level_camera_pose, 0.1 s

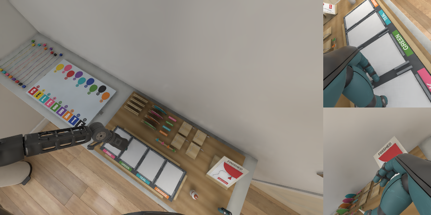R 247 726 -255, -72 13 68, 69 0 72, 58, tips 15 10 124, 24 83 126, 6 83 125, -10 40 66. L -243 821 73, -16 98 10, -88 -18 45, 19, tips 15 -23 124, 15 -71 125, 7 -43 74, -10 -40 66. Base. Head 3 69. Camera 873, 0 93 36, 100 0 0
R562681186428513568569500572058t500500500i500500500m500500500r500500500 L439705268484598510412482545019t500500500i500500500m500500500r500500500 B500500500 E500500

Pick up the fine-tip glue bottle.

R561684187 L440704270485598509411483542018 E499500
